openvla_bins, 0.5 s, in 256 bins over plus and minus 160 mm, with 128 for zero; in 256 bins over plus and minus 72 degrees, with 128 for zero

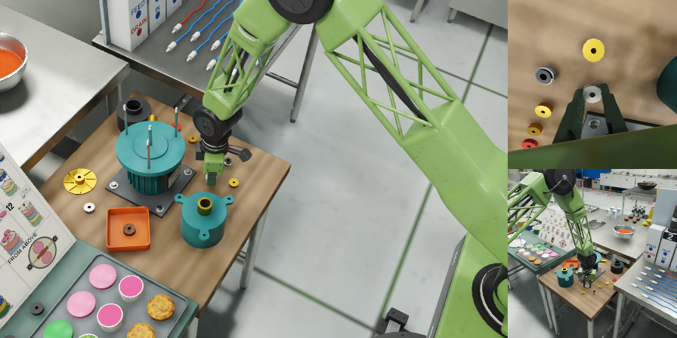R -113 26 1479, -12 62 78, 5 79 -62, 27. Base. Camera 1190, 12 -61 -78

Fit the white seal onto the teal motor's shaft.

133 87 75 127 135 138 0 128 128 128
